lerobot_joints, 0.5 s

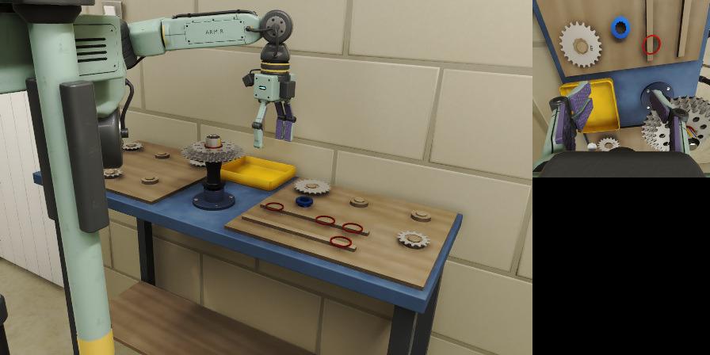R joints -47 106 78 109 -110 -97 32, 666 -81 147, -1 1 -100, -99 12 1, 86. Torso joints 619. Base. Camera -208 -580 424, 81 47 -35, 51 -86 3
{"j1.pos": -46.7, "j2.pos": 105.9, "j3.pos": 77.6, "j4.pos": 108.8, "j5.pos": -109.5, "j6.pos": -96.7, "j7.pos": 32.2, "grip.pos": 71, "t1.pos": 618.5, "forward.pos": 0.0, "left.pos": 0.0, "turn_left.pos": 0.0}

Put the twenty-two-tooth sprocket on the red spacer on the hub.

{"j1.pos": -32.6, "j2.pos": 99.9, "j3.pos": 87.7, "j4.pos": 95.8, "j5.pos": -100.0, "j6.pos": -91.3, "j7.pos": 39.9, "grip.pos": 82, "t1.pos": 618.3, "forward.pos": 0.0, "left.pos": 0.0, "turn_left.pos": 0.0}
